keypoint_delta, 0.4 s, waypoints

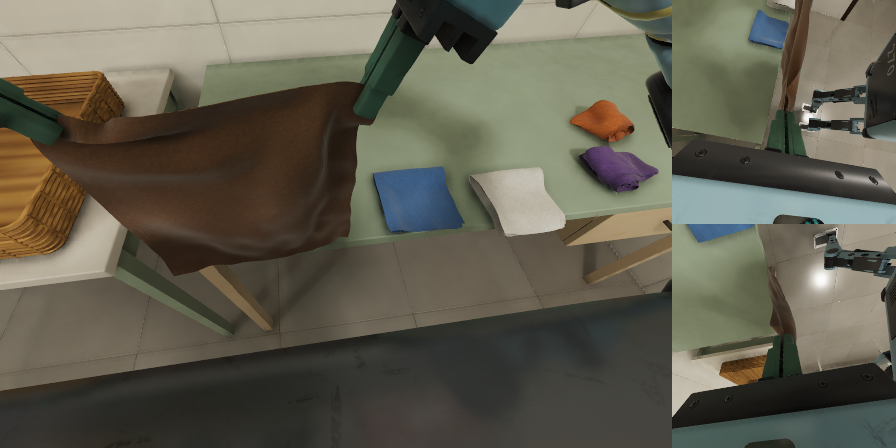R 29 153 229, -42 91 -5, 15 1 -99, 2. L -243 149 191, 58 81 9, 14 0 -99, 2. Base. Head -8 58. Camera 1281, 0 85 53, 100 0 0

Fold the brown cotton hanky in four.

R500500500501500496499500504 L500500500499500504500500495 E500500
